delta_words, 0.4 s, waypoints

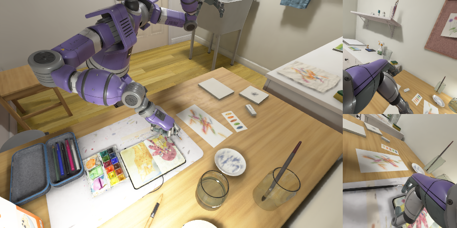R -20 549 441, -2 100 0, 97 2 -24, 27, tips 16 18 107, 16 76 108, 6 43 74, -10 40 66. L 182 210 905, -1 60 -80, -99 11 10, 96, tips 15 12 123, 21 -106 124, 4 -106 125, -13 -107 122. Camera 567, 1 70 71, 100 -1 0

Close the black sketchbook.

R left 1 down 7 away 2 cw 1 open 1t500500500i500500500m499500500r500500500 L right 0
